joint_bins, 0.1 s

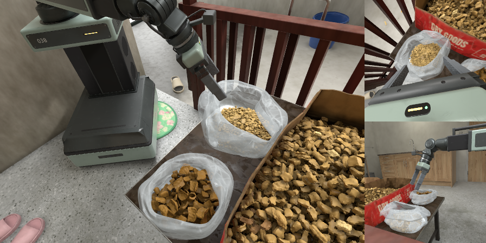R joints -45 84 22 -69 132, 474 560 224, 0 50 -86, 100 -1 0, 110. Torso joints 396. Camera 956 472 582, -69 -5 -72, 6 99 -12

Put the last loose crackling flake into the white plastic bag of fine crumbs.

done
